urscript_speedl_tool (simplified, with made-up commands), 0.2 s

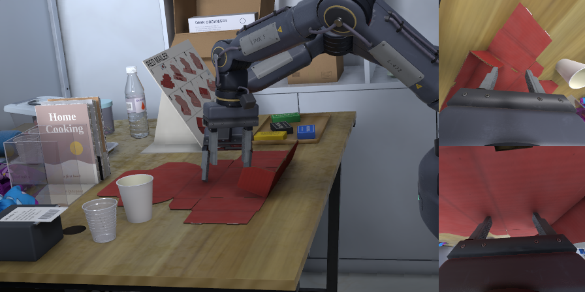R -39 528 1662, -16 81 -56, 96 0 -27, 90. L -22 441 1520, -12 99 1, -95 -11 -29, 60. Base. Camera 1296, -3 26 96, 100 10 0

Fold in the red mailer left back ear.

right: speedl(in_tool([0.000, 0.000, 0.000, 0.00, 0.00, 0.00]), a=5)
right: rq_move(46)
left: speedl(in_tool([0.003, 0.116, -0.001, 0.09, 0.05, -0.69]), a=5)
left: rq_move(116)
set_base([0.000, 0.000, 0.00])
